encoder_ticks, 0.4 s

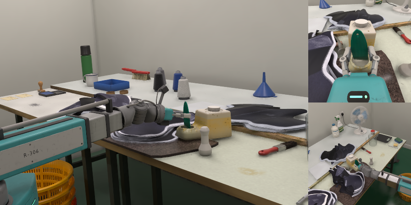R joints -54 68 48 -65 -29 -117, 572 569 102, 87 45 -20, 47 -88 8, 40. Torso joints 392. Camera 583 -890 483, -8 97 -22, 100 7 -6
1436,68,48,1310,1721,717,40,392

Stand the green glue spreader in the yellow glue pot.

1436,68,48,1309,1721,718,31,370
